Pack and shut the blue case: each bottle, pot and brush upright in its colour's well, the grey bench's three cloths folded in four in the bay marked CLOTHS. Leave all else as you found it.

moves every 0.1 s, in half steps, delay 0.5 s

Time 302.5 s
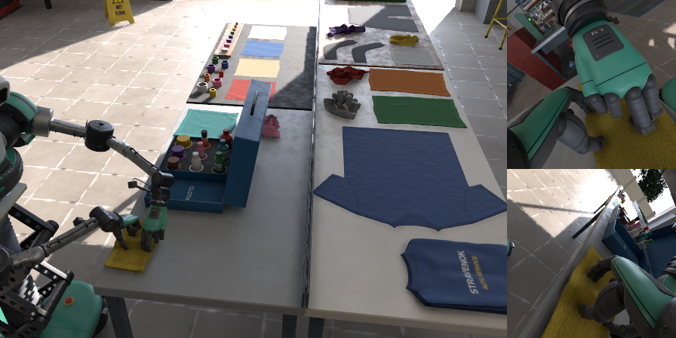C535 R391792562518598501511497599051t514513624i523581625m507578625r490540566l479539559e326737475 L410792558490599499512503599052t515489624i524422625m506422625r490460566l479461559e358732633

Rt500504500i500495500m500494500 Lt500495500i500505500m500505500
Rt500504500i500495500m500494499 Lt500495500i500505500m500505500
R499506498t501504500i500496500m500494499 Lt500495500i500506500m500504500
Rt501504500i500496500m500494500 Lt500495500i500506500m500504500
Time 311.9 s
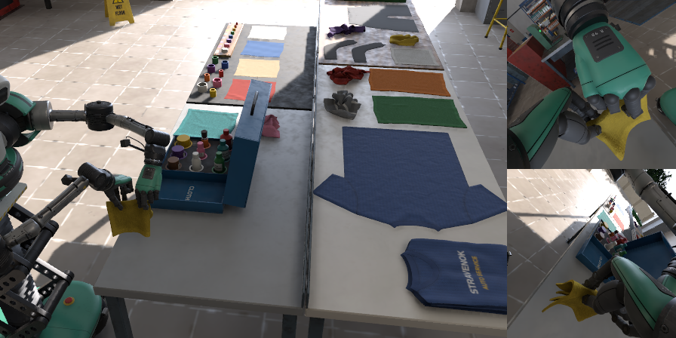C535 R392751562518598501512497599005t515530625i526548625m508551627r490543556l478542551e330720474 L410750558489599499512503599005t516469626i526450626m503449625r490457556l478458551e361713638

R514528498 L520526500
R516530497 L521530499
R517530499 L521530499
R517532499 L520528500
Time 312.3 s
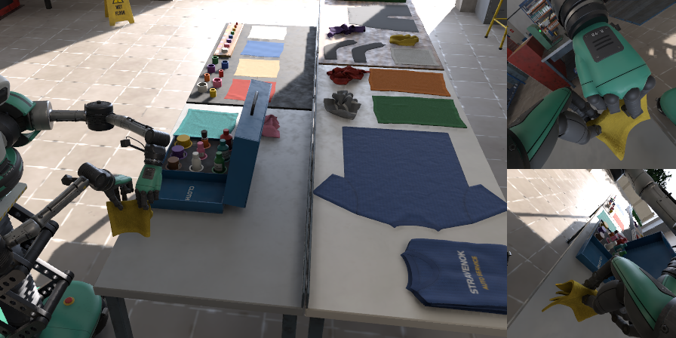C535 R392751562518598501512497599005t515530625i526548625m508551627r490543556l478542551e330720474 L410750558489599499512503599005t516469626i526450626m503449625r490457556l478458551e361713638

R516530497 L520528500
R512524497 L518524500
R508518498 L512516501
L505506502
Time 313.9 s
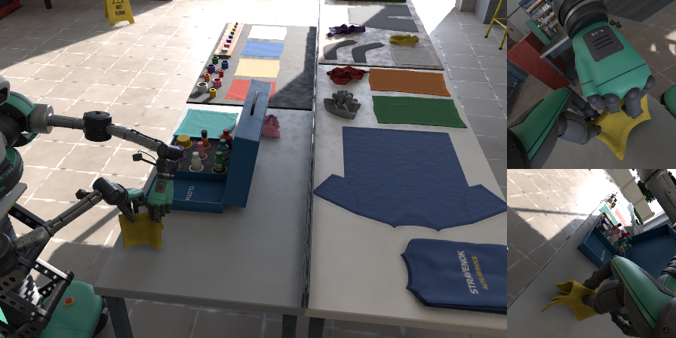C535 R400764561518598501512497599005t515530625i526548625m508551627r490543556l478542551e332726477 L419763557489599499512502599005t516469626i526450626m503449625r490457556l478458551e361718627

B530520500
B532521500
B532521500
B530520500
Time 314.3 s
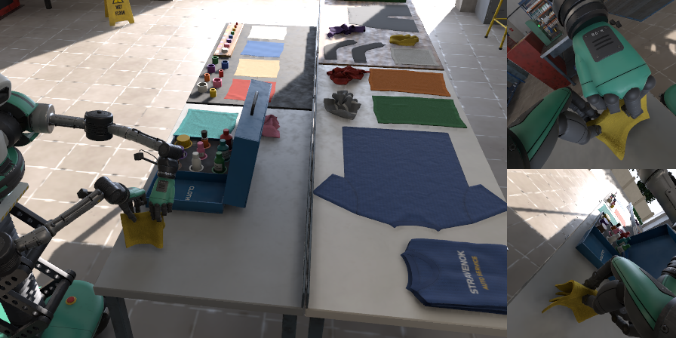C535 R402763562518598501512497599005t515530625i526548625m508551627r490543556l478542551e335726479 L421762558490599499512502599005t516469626i526450626m503449625r490457556l478458551e364718628

B526517500
R496498500 B521514500
B515509501
B507505500
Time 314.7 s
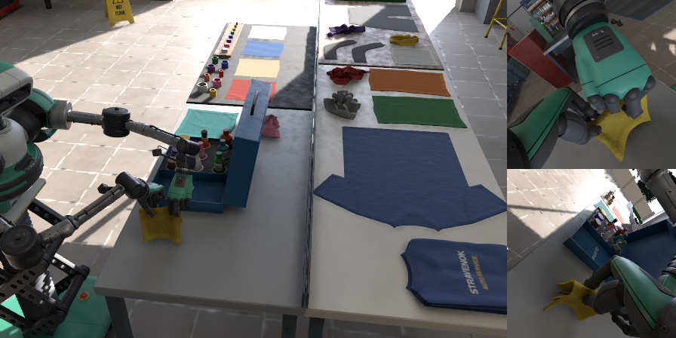C535 R416764569518598501512497599005t515530625i526548625m508551627r490543556l478542551e348726485 L435763565489599499512503599005t516469626i526450626m503449625r490457556l478458551e377718635

B502506500
B500515500
B500528500
B500540500
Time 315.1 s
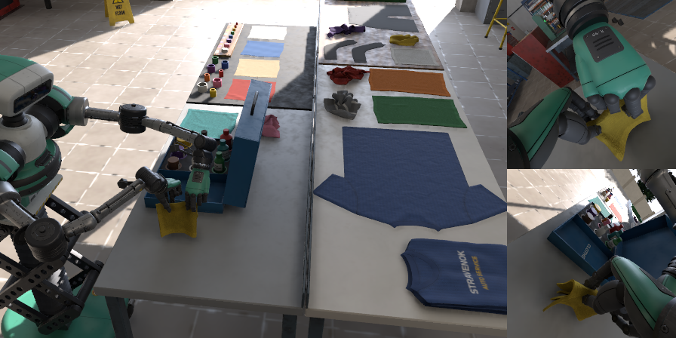C535 R429764576517598501512497599005t515530625i526548625m508551627r490543556l478542551e361726492 L448763571489599499512503599005t516469626i526450626m503449625r490457556l478458551e390718641

B500550500
B500556500
B500557500
B500555500
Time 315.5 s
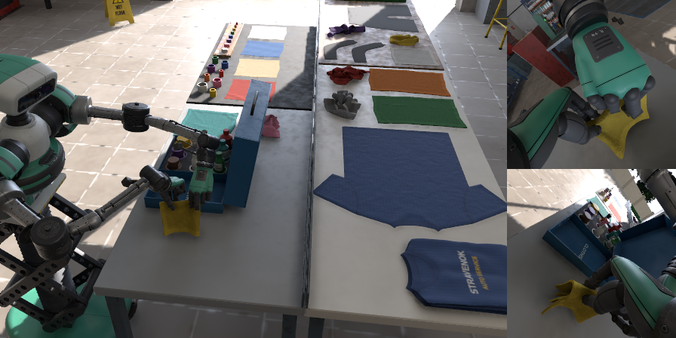C535 R431764578518598501512496599005t515530625i526548625m508551627r490543556l478542551e363726495 L449763573489599499512502599005t516469626i526450626m503449625r490457556l478458551e392718645

B500550500
B500541500
B500530500
B500517500
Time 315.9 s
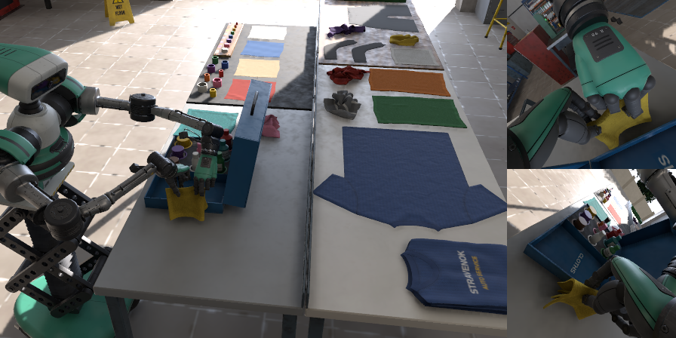C535 R434764599518598501512497599005t515530625i526548625m508551627r490543556l478542551e366726515 L452763595489599499512502599005t516469626i526450626m503449625r490457556l478458551e395718665

hold
hold
hold
hold
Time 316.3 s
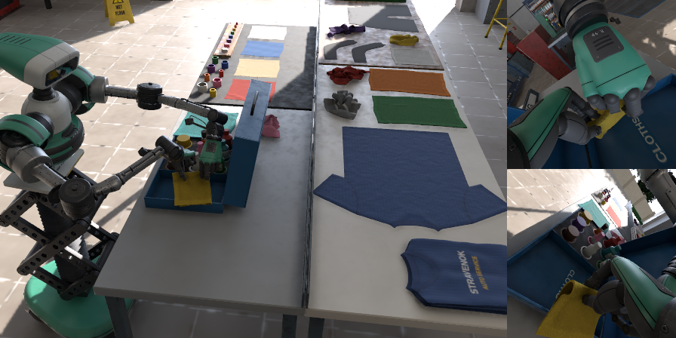C535 R436764621518598500512497599005t515530625i526548625m508551627r490543556l478542551e368726536 L455763617489599498512503599005t516469626i526450626m503449625r490457556l478458551e397718686

hold
hold
hold
hold
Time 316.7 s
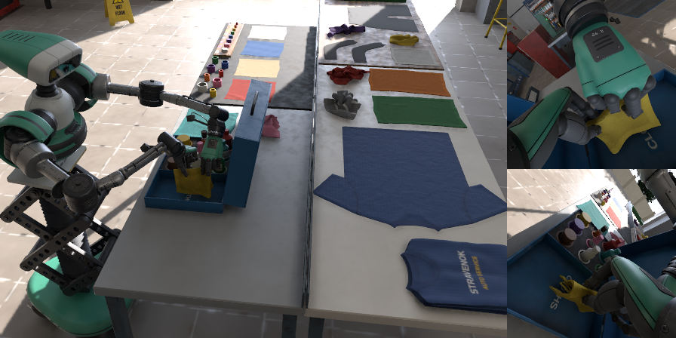C535 R437764625518598501512497599005t515530625i526548625m508551627r490543556l478542551e369726541 L455763620489599499511503599005t516469626i526450626m503449625r490457556l478458551e398718691

R499500498 L499500498
hold
hold
hold
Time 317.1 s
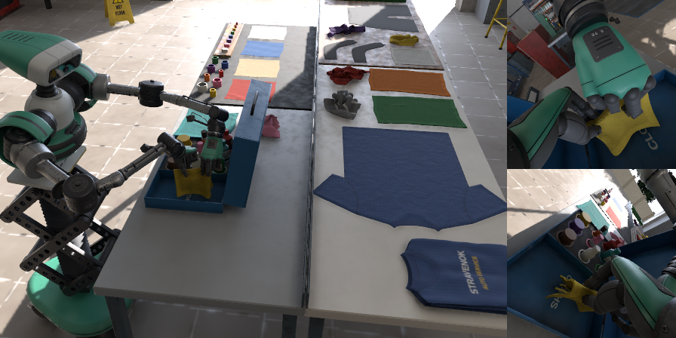C535 R437764625518598501512497599005t515530625i526548625m508551627r490543556l478542551e369726541 L455763621489599499512503599005t516469626i526450626m503449625r490457556l478458551e398718691

R498498501
hold
hold
hold
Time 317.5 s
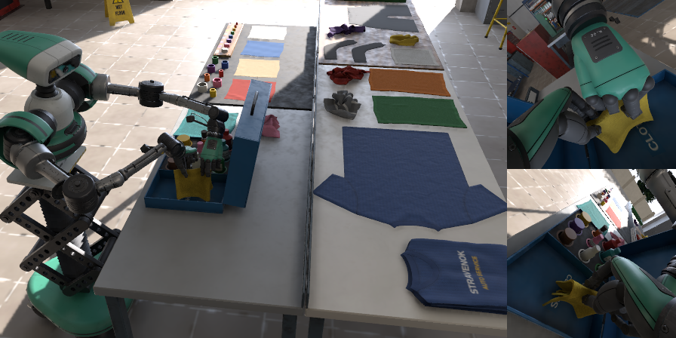C535 R437764624518598501512497599005t515530625i526548625m508551627r490543556l478542551e369726541 L455763620489599499512502599005t516469626i526450626m503449625r490457556l478458551e398718691

hold
hold
hold
hold
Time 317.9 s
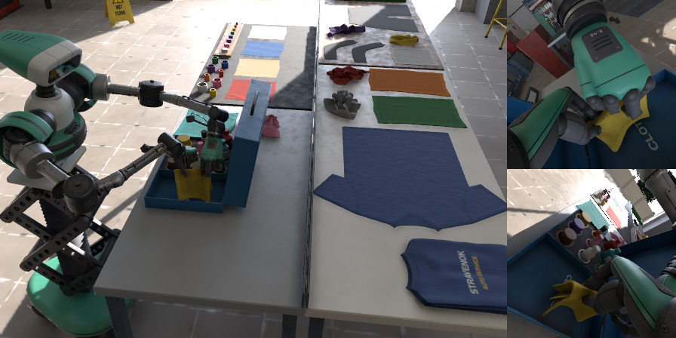C535 R437764624517598501512497599005t515530625i526548625m508551627r490543556l478542551e369726541 L455763620489599499512502599005t516469626i526450626m503449625r490457556l478458551e398718691

hold
hold
hold
hold
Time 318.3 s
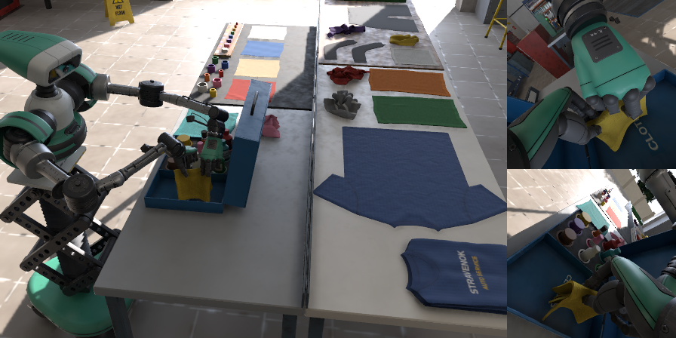C535 R437764625517598501512497599005t515530625i526548625m508551627r490543556l478542551e369726541 L455763620489599499512502599005t516469626i526450626m503449625r490457556l478458551e398718691

hold
hold
hold
hold
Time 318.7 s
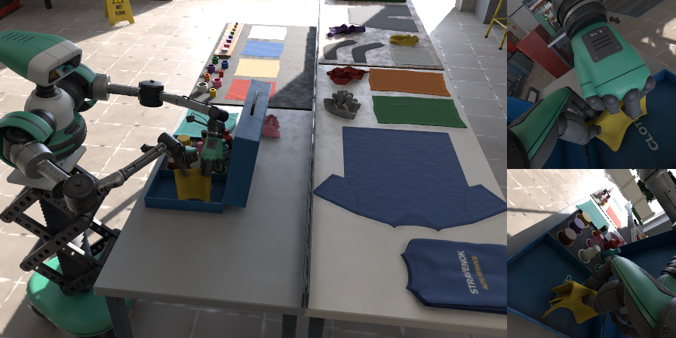C535 R437764625517598501512497599005t515530625i526548625m508551627r490543556l478542551e369726541 L455763620489599499512502599005t516469626i526450626m503449625r490457556l478458551e398718691

hold
hold
hold
hold
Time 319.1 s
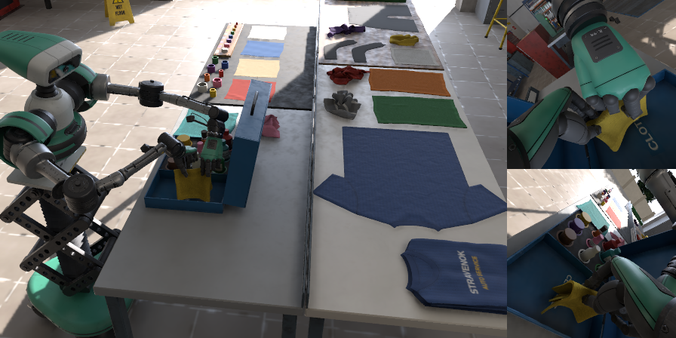C535 R437764625517598501512497599005t515530625i526548625m508551627r490543556l478542551e369726541 L455763620489599499512502599005t516469626i526450626m503449625r490457556l478458551e398718691

hold
hold
hold
hold
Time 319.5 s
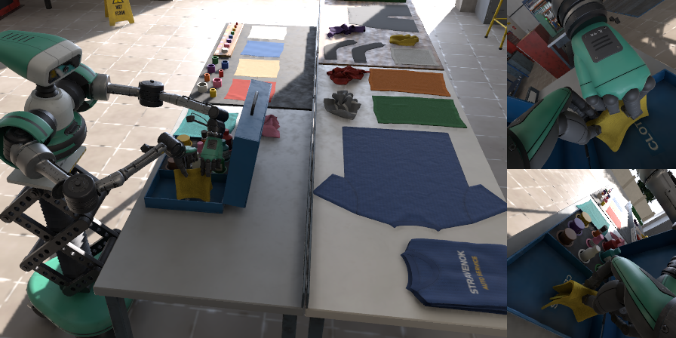C535 R437764625517598501512497599005t515530625i526548625m508551627r490543556l478542551e369726541 L455763620489599499512502599005t516469626i526450626m503449625r490457556l478458551e398718691

hold
B500499500
B500492500
B500478500
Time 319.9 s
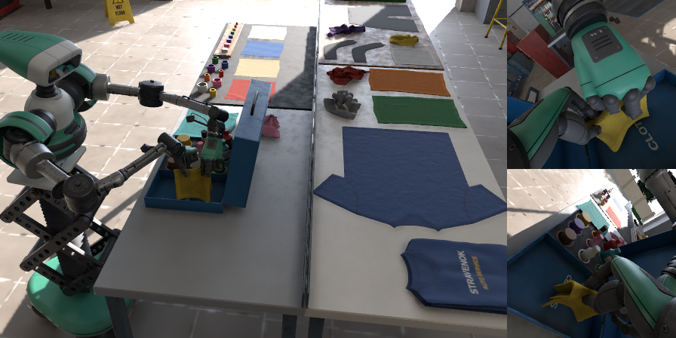C535 R437764625517598501512497599005t515530625i526548625m508551627r490543556l478542551e369726541 L455763620489599499512502599005t516469626i526450626m503449625r490457556l478458551e398718691

B500464501
L498498487 B500456501
B500455500
B500461500
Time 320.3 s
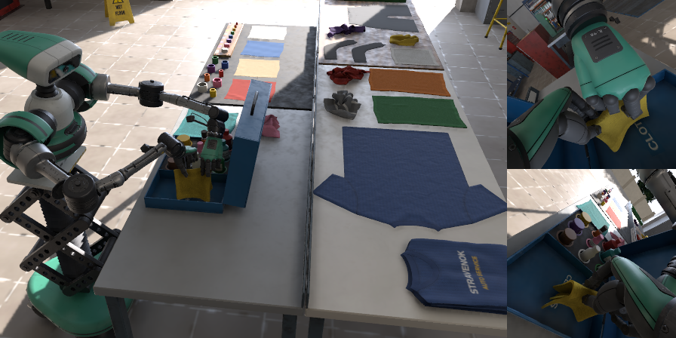C535 R437764624517598501512497599005t515530625i526548625m508551627r490543556l478542551e369726541 L455763620489599499512502599005t516469626i526450626m503449625r490457556l478458551e398718690

B500474500
B500489500
hold
hold
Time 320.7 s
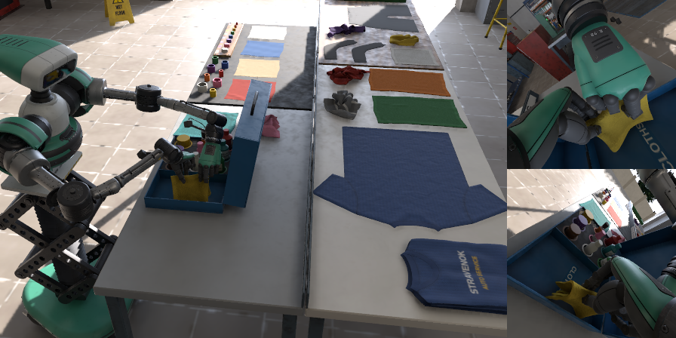C535 R435764612517598501511497599005t515530625i526548625m508551627r490543556l478542551e368726528 L454763607489599499511503599005t516469626i526450626m503449625r490457556l478458551e396718678

hold
hold
hold
hold
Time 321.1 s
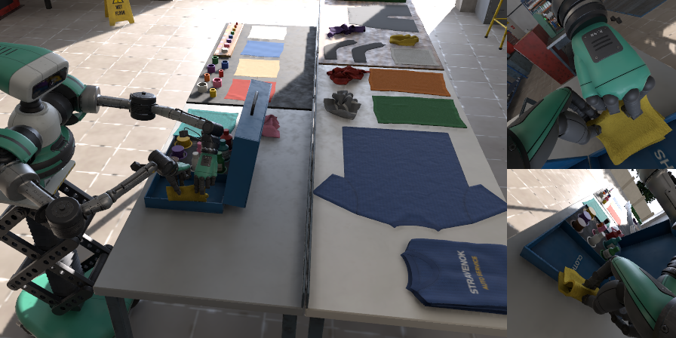C535 R433764598518598501511496599005t515530625i526548625m508551627r490543556l478542551e366726516 L452763594489599499512502599005t516469626i526450626m503449625r490457556l478458551e395718665

hold
hold
hold
hold
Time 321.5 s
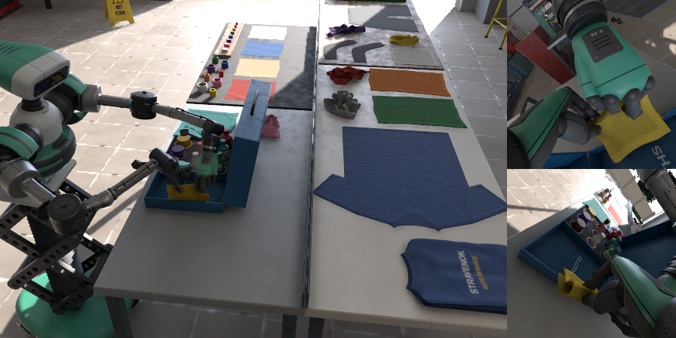C535 R434764600517598501511497599005t515530625i526548625m508551627r490543556l478542551e366726516 L452763596489599499511503599005t516469626i526450626m503449625r490457556l478458551e395718666

hold
hold
R498498492 L498498492
R498498481 L498498481
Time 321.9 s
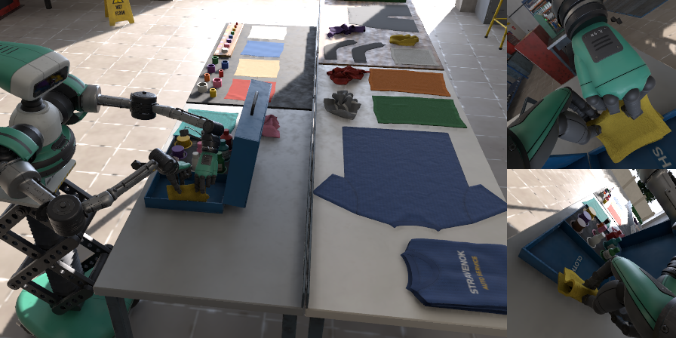C535 R434764600517598501511497599005t515530625i526548625m508551627r490543556l478542551e366726516 L452763595489599499511502599005t516469626i526450626m503449625r490457556l478458551e395718666

R495498471 L495496471
R495496467 L496496469
R495498471 L496498473
R496502482 L499502483
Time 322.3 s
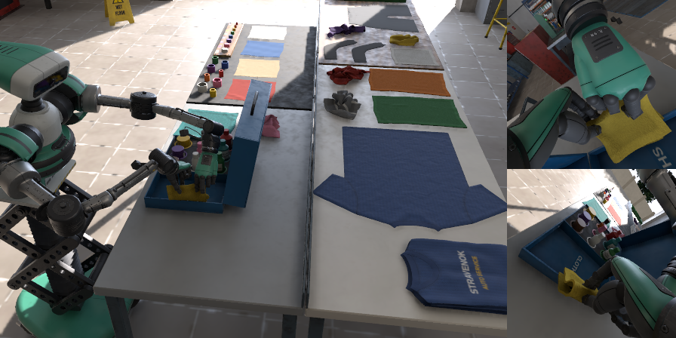C535 R434764600517598501511497599005t515530625i526548625m508551627r490543556l478542551e366726516 L452763595489599499511502599005t516469626i526450626m503449625r490457556l478458551e395718666

R498506505 L501504506
R503506525 L503506525
R503506534 L506508535
R504506536 L504506536
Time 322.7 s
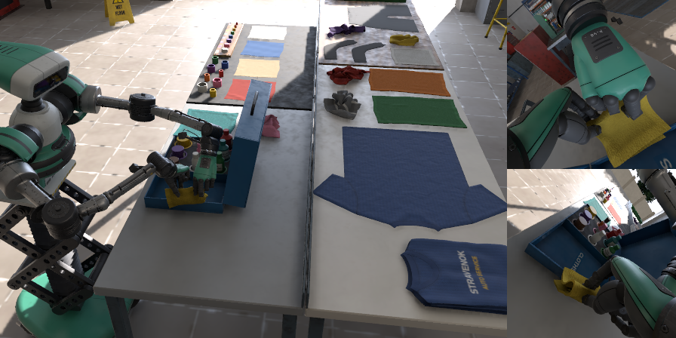C535 R433763594518598501511497599005t515530625i526548625m508551627r490543556l478542551e364726513 L451763589489599499512502599005t516469626i526450626m503449625r490457556l478458551e394717661

R503506534 L504504536
R503504534 L504504536
R504504536 L504504536
R504506536 L504504536
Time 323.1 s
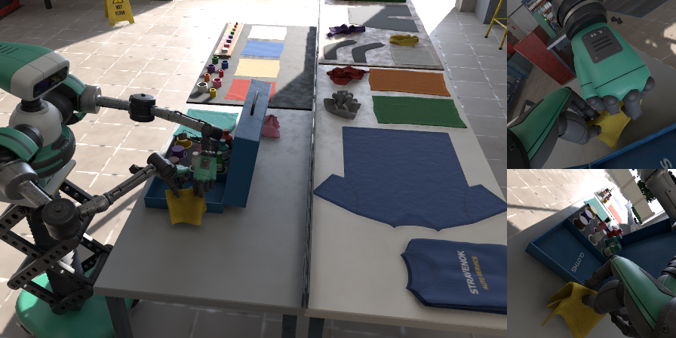C535 R433765596517598501511497599005t515530625i526548625m508551627r490543556l478542551e364727513 L452764591490599499511502599005t516469626i526450626m503449625r490457556l478458551e394718661

R503506534 L504506536
R503506534e515496522 L504506536
R503508534 L503508534e499498525
R503510534 L503512534
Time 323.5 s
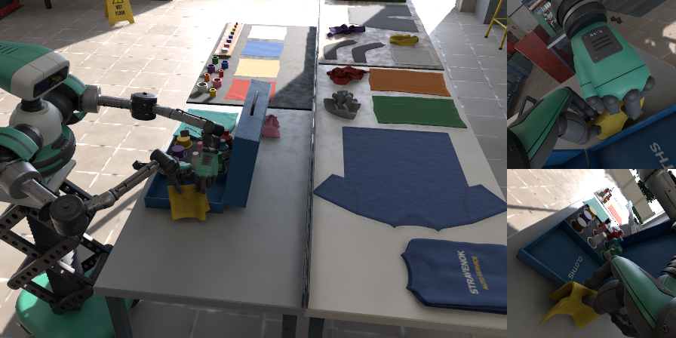C535 R434766603517598501511497599005t515530625i526548625m508551627r490543556l478542551e367727518 L453765598490599499511502599005t516469626i526450626m503449625r490457556l478458551e394719667

R503514534 L503512534
R504516531 L502514532
R502516532 L502516532
R503516530 L503518530
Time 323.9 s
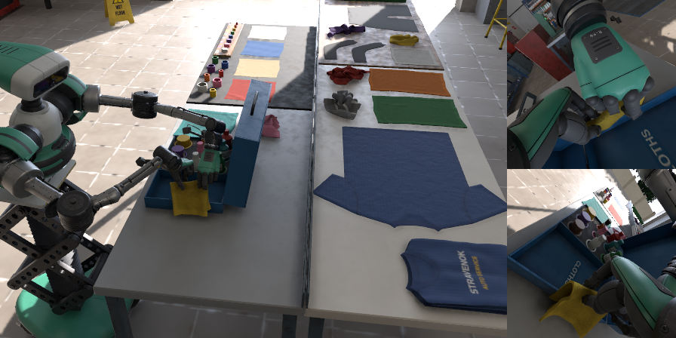C535 R435767610517598501511497599005t515530625i526548625m508551627r490543556l478542551e370728523 L454766606490599499511502599005t516469626i526450626m503449625r490457556l478458551e394721672

R503518530 L502518528
R502520528 L502520528
R501522526 L504522527
R503524525 L503522525
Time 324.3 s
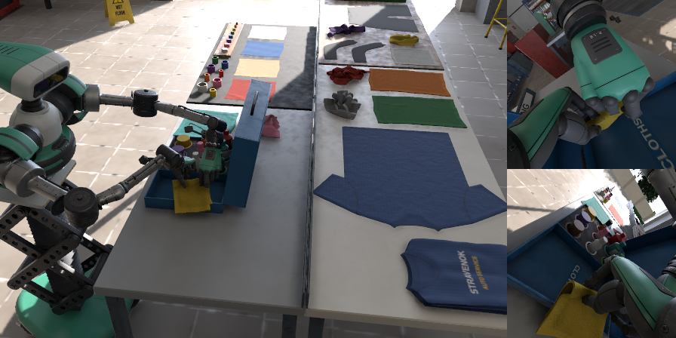C535 R436770617517599501511497599005t515530625i526548625m508551627r490543556l478542551e372728528 L454770612490599499511502599005t516469626i526450626m503449625r490457556l478458551e394721677

R501520521 L501518521
R501514517 L501514517
R500508509 L502508508
hold
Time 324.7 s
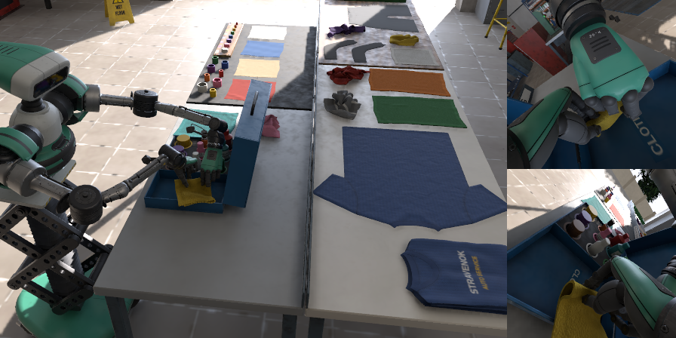C535 R437775623517598501511497599005t515530625i526548625m508551627r490543556l478542551e374730533 L455774619490599499511502599005t516469626i526450626m503449625r490457556l478458551e393723680

hold
hold
R501500506 L500498509
R501500515 L501500515
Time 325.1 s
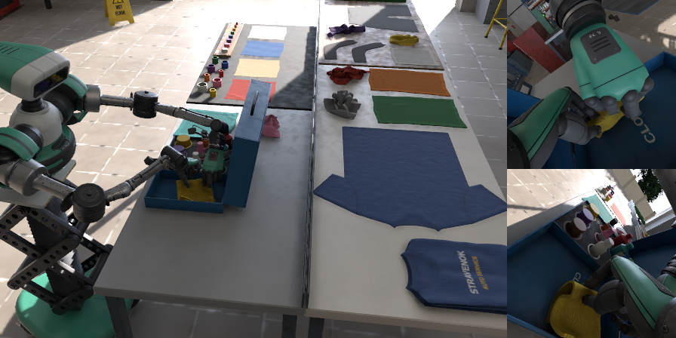C535 R437778627517598501511497599005t515530625i526548625m508551627r490543556l478542551e375732537 L456778623490599499511502599005t516469626i526450626m503449625r490457556l478458551e392725682

R501500521 L501500521
R502500523 L502500523
R502500523 L503500525
R501500526 L503502525
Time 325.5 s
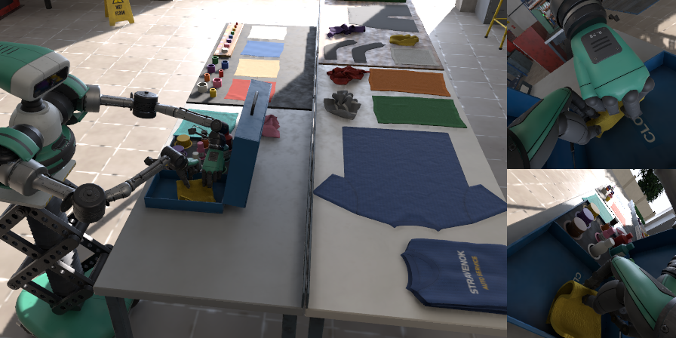C535 R437779627518598501511497599005t515530625i526548625m508551627r490543556l478542551e375732537 L456778623490599499512502599005t516469626i526450626m503449625r490457556l478458551e392725682

R503500525e506492522 L503500525
R502500523 L502500523
R503500521 L501500521
R500502518 L500500518
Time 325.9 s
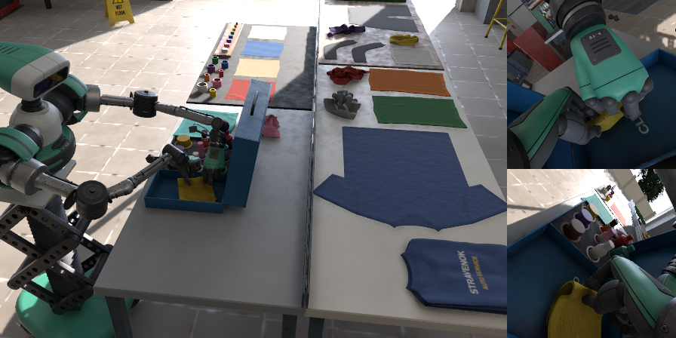C535 R438779632517598501511497599005t515530625i526548625m508551627r490543556l478542551e376732541 L456778627490599499511502599005t516469626i526450626m503449625r490457556l478458551e392725684

R500500509 L501500511
hold
hold
hold
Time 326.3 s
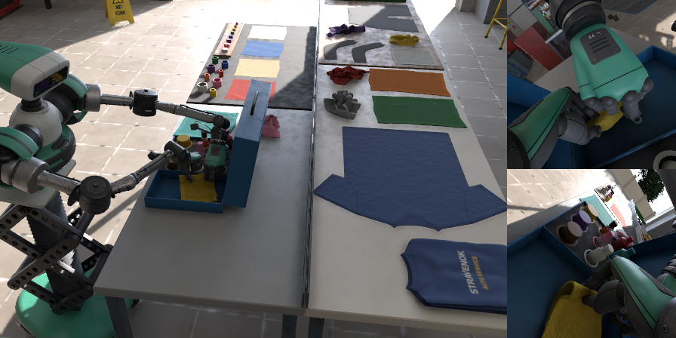C535 R438779637517598501511497599005t515530625i526548625m508551627r490543556l478542551e377731546 L457779632490599499511502599005t516469626i526450626m503449625r490457556l478458551e391725685

L500498500
R498498501 L500496500
R499490498 L498490496
R498480492 L498480492
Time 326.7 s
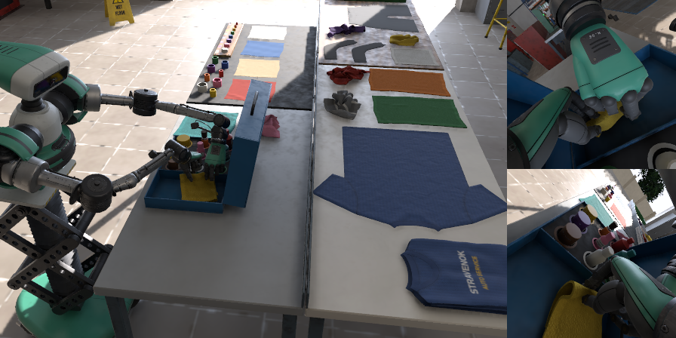C535 R439779639517598501511497599005t515530625i526548625m508551627r490543556l478542551e378731548 L457779634490599499511502599005t516469626i526450626m503449625r490457556l478458551e391726686

R498466486 L498466487
R498454481 L499454483e504476500
R497446479 L498448481
R497446479 L499444479
R496446478 L498446477
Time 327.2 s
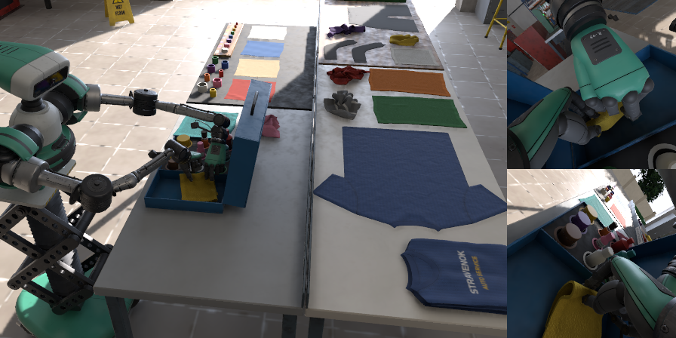C535 R439779639518598501511497599005t515530625i526548625m508551627r490543556l478542551e378731548 L457778634490599499511502599005t516469626i526450626m503449625r490457556l478458551e391725687

R496444478 L498446477
R495450471 L496450473
R494456465e496478469 L494454465
R494466454 L495466456
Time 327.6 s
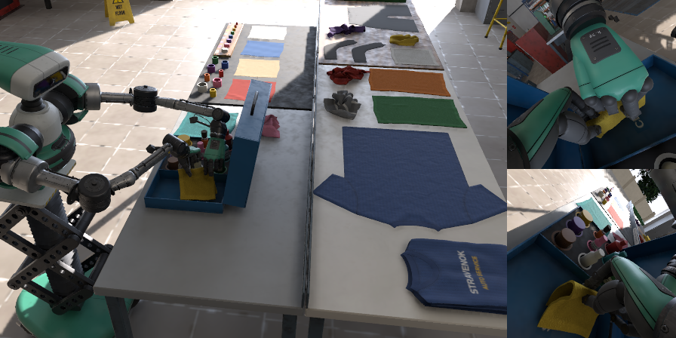C535 R438770635518598501511497599005t515530625i526548625m508551627r490543556l478542551e378727544 L457769631490599499511502599005t516469626i526450626m503449625r490457556l478458551e392721687

R493476448 L495476447
R493484443 L494486445
R493490443 L493488443e505488469
R491492444 L493490443e506486466
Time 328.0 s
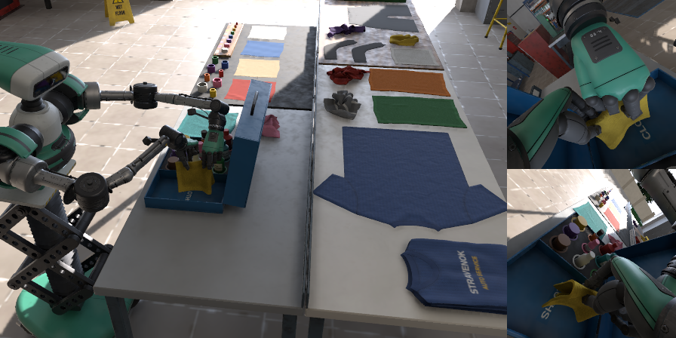C535 R437759630518598501511497599005t515530625i526548625m508551627r490543556l478542551e378723539 L456758625490599499511502599005t516469626i526450626m503449625r490457556l478458551e393717685

R490490443 L493490443
R492492442 L493492443
R492494442 L495492443
R492496442 L495494443
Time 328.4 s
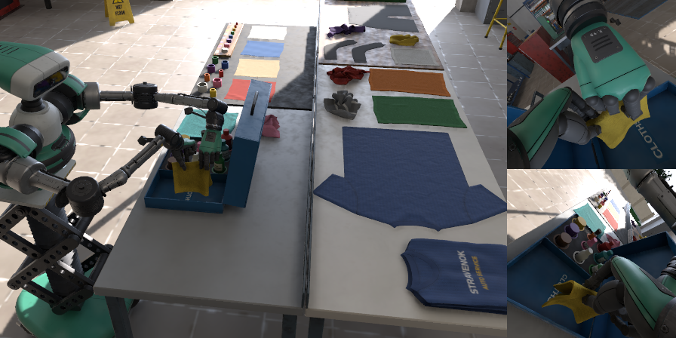C535 R436753619518598501511497599005t515530625i526548625m508551627r490543556l478542551e375721530 L455752615489599499511502599005t516469626i526450626m503449625r490457556l478458551e394715679

R492498442e475496461 L493498443
R491504444e474496464 L493504443
R492510446 L494512445
R491520449 L493520448
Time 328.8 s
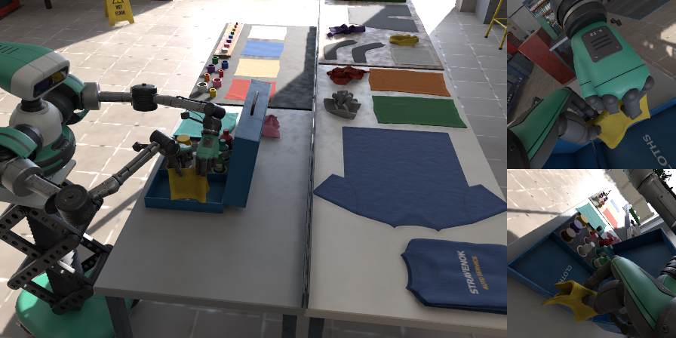C535 R435751607518598501511497599005t515530625i526548625m508551627r490543556l478542551e371722521 L453751603489599499512502599005t516469626i526450626m503449625r490457556l478458551e395713671

R492530455 L494530454
R495538471 L496538473
R498544490 L500544491
R499540503 L501538502
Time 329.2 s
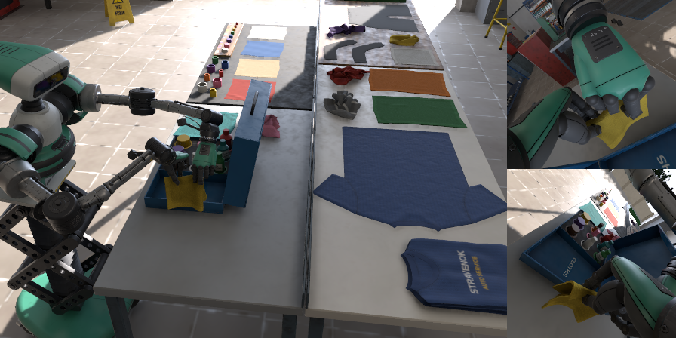C535 R433751594518598501511497599005t515530625i526548625m508551627r490543556l478542551e365722513 L452751590489599499511502599005t516469626i526450626m503449625r490457556l478458551e395712661

R500528504 L501526506
R499512503 L500512504
hold
hold
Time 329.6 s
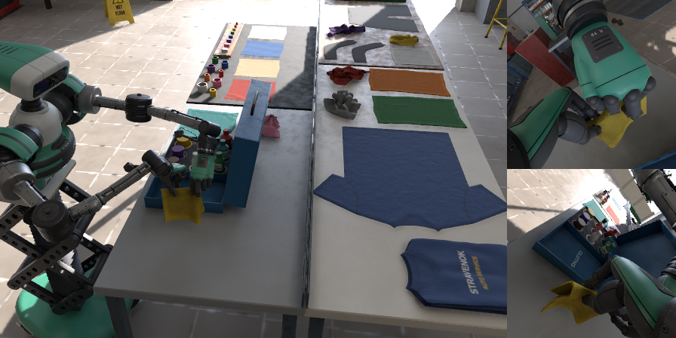C535 R432757585518598501511497599005t515530625i526548625m508551627r490543556l478542551e360724508 L450757581489599499512502599005t516469626i526450626m503449625r490457556l478458551e393713652

hold
R500500500
hold
hold
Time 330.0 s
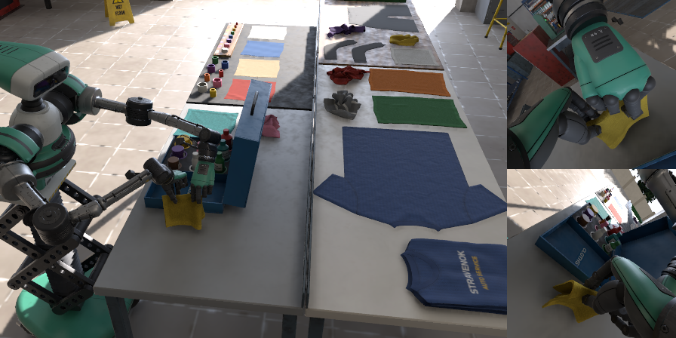C535 R432764586517598501511497599005t515530625i526548625m508551627r490543556l478542551e359727508 L450763581489599499511502599005t516469626i526450626m503449625r490457556l478458551e393717652

hold
hold
R501498511 L502500510
R501500521 L503500521
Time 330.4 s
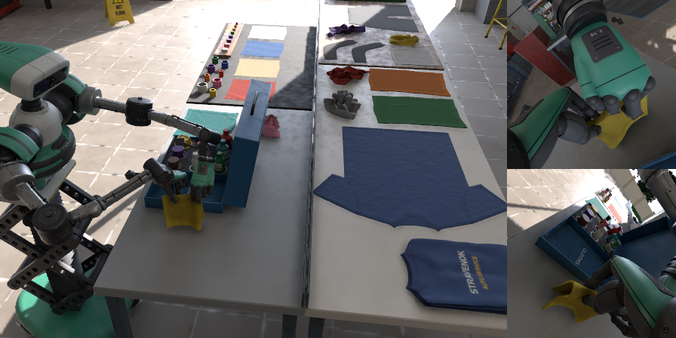C535 R432764585517598501511497599005t515530625i526548625m508551627r490543556l478542551e359727508 L450763581489599499511502599005t516469626i526450626m503449625r490457556l478458551e393717652

R502502528 L503500530
R502502532 L504500536
R503502534 L504502536e506500535
R503502534e518496518 L504502536
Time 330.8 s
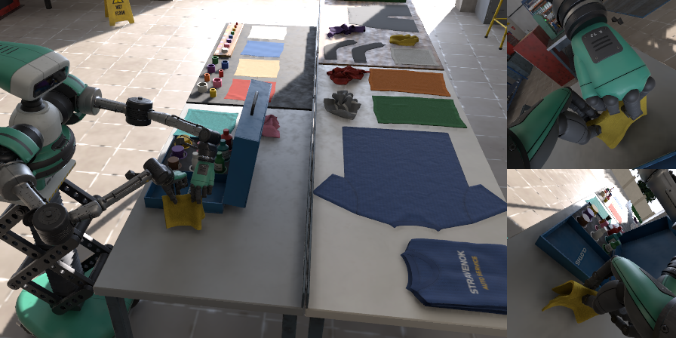C535 R432764585517598501511497599005t515530625i526548625m508551627r490543556l478542551e359727508 L450763581489599499511502599005t516469626i526450626m503449625r490457556l478458551e393717652

R503502534e516494519 L504500536
R503500534 L504500536
R504500536 L503500534
R503502534 L503502534
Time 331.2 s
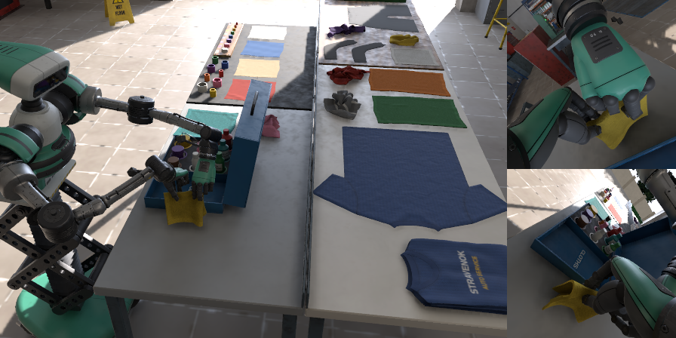C535 R433764591517598501511497599005t515530625i526548625m508551627r490543556l478542551e362727511 L451763586490599499511502599005t516469626i526450626m503449625r490457556l478458551e394718658

R503504534 L504504536
R503508534 L503508534
R502512532 L502512532
R501514530 L504514531
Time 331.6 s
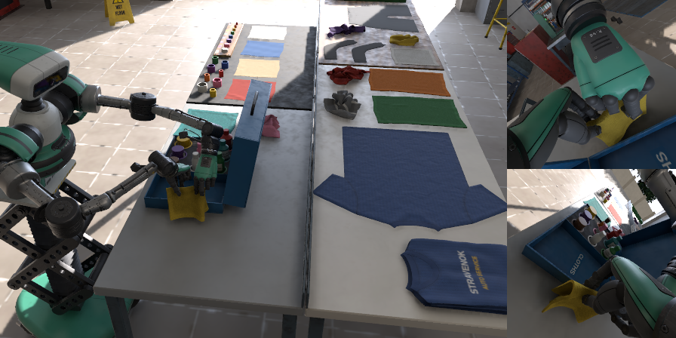C535 R434764598517598501511497599005t515530625i526548625m508551627r490543556l478542551e365727515 L452764594490599499511502599005t516469626i526450626m503449625r490457556l478458551e394718664

R503516530 L503516530
R503518530 L503516530
R503520530 L503518530
R502520528 L503518530
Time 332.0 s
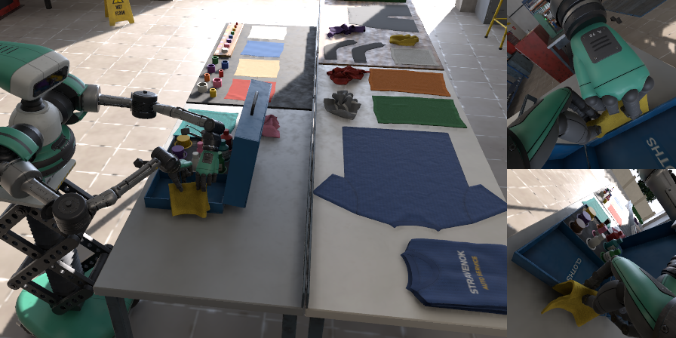C535 R434766605517598501511497599005t515530625i526548625m508551627r490543556l478542551e368728520 L453765601490599499511503599005t516469626i526450626m503449625r490457556l478458551e394719670

R502520528 L504520527
R503522525 L503522525
R501524526 L503522525
R502524523 L503522525
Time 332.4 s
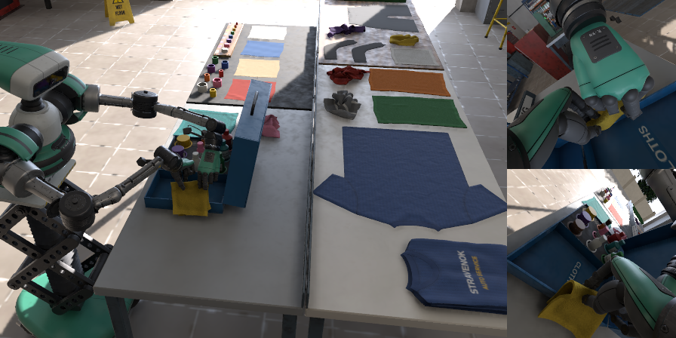C535 R435769612517599501511497599005t515530625i526548625m508551627r490543556l478542551e371729525 L454768607490599499512502599005t516469626i526450626m503449625r490457556l478458551e394721674

R501520521 L501520521
R501516517 L501516517
R501510511e505498506 L500508509
Le502496504
